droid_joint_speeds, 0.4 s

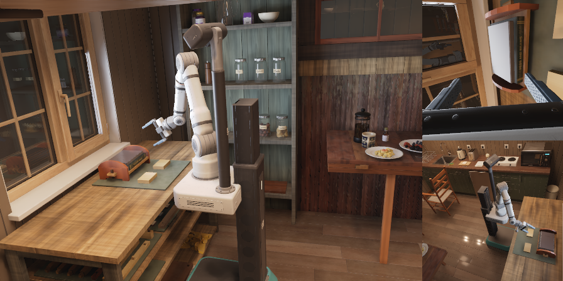R joints 46 17 137 -66 -46 119, 498 -238 244, 87 6 -49, -49 -2 -87, 110. Torso joints 487. Base. Camera -544 1522 839, 34 -89 -31, -94 -33 -7

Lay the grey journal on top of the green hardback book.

done
